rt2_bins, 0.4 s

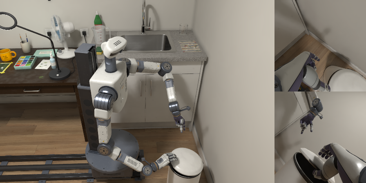R 504 -133 405, 66 47 -59, 39 45 80, 52, tips 15 13 125, 21 80 125, 4 80 126, -12 80 122, -28 83 109. L 564 110 483, 27 -57 -78, -21 -82 53, 61, tips 15 5 124, 15 -98 125, 6 -43 74, -10 -40 66, -21 -39 60. Base. Camera 501 -1208 1766, -18 79 -58, 98 22 -1

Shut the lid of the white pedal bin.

0 126 127 112 129 125 127 118 128 128 128 128 128 128 128 128 128 128 128 128 128 128 128 128 128 128 128 128 128 93 128 128 128 128 128 128 128 128 128 128 128 128 128 128 128 128 128 128
